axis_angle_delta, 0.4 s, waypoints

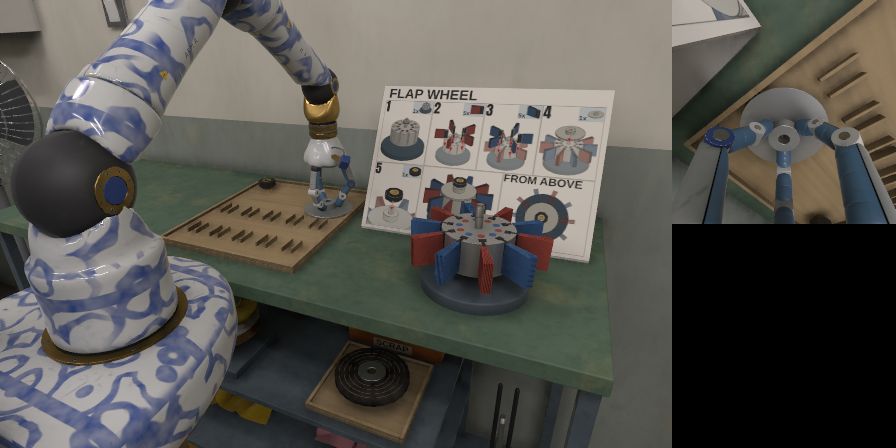R 609 7 29, 2 -1 -100, -41 91 -1, 29, tips 0 -22 146, 19 11 146, -20 11 146. Base. Camera -208 -443 411, 80 42 -43, 45 -89 -5

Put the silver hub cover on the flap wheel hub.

position: -0.1 -0.1 6.2; rotation: -0.75 -0.66 -0.03 0.2; gripper: 1.4; thumb: 0.0 1.6 -0.7; index: -1.9 -1.2 -1.0; middle: 2.1 -1.2 -1.1
base: 0.0 0.0 0.0
